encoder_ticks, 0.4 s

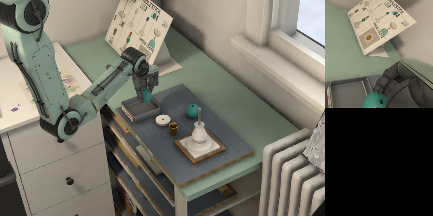R joints -22 1 102 13 -69 -21, 517 241 137, -1 0 -100, 74 67 -1, 45, tips 19 23 149, 31 87 150, 8 87 150, -13 51 68. Torso joints 839. Camera -182 -1265 1356, 36 70 -62, 87 -49 -5
1799,2065,3203,2195,1266,1805,45,19,23,149,31,87,150,8,87,150,-13,51,68,839

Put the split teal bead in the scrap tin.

1752,2072,3131,2200,1335,1796,30,20,36,147,30,80,149,8,80,149,-13,50,68,839
